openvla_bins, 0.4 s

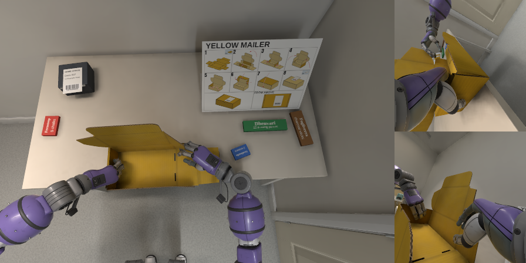R -49 93 841, -71 -2 70, -46 -74 -49, 22, tips 15 28 124, 21 65 125, 4 65 125, -12 66 122. L -320 138 883, -10 -28 96, -99 11 -7, 4, tips 15 -38 122, 20 -57 124, 4 -58 123, -12 -58 121. Base. Camera 1721, 1 -32 -95

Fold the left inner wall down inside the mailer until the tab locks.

118 140 118 167 143 91 58 128 128 128 128 128 128 128 128 129 128 128 128 128 128 128 128 128 128 0 128 128 128 128 128 128 128 128 128 128 128 128 128 128 128
